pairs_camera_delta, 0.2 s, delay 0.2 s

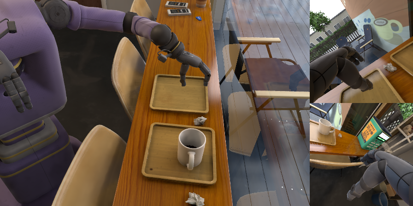R -341 -21 659, 0 74 67, 63 53 -57, 83, tips 17 -11 104, 26 92 107, 7 92 107. L 141 -75 946, 16 85 51, -98 5 21, 61, tips 17 -2 106, 26 -78 107, 7 -78 107. Camera 703, 0 -74 -67

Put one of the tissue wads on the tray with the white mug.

R: position x=+0 y=+0 z=+0 | L: position x=+9 y=+29 z=-17 rotation rx=+1.6 ry=-1.9 rz=+1.5 grip=+1 thumb thumb_x=+0 thumb_y=+0 thumb_z=+0 index index_x=+0 index_y=+0 index_z=+0 middle middle_x=+0 middle_y=-1 middle_z=+0
